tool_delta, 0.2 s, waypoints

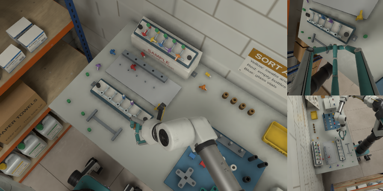R -27 933 250, -39 88 28, 64 48 -60, 16, tips 0 -13 200, 10 6 200, 16 -9 182. Base. Camera 1006, 0 92 38, 100 0 0

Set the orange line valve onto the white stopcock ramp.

R522483500490483541485t500504499i496494498m499501500 B500500500
